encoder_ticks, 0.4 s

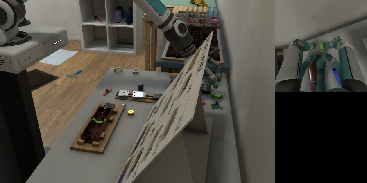R joints -21 53 83 -47 13 -139, 787 233 858, 60 5 -80, -73 -38 -57, 36, tips 0 -36 147, 35 -11 147, 12 17 147, 12 -17 93, -19 -6 147. Torso joints 670. Base. Camera 842 -751 1364, -30 81 -50, 94 34 0
1810,2646,2989,1509,2199,470,36,0,-36,147,35,-11,147,12,17,147,12,-17,93,-19,-6,147,670,0,0,2048

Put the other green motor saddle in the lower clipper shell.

1818,2691,2933,1453,2186,316,36,0,-37,147,35,-11,147,12,17,147,12,-17,93,-19,-6,147,671,0,0,2048
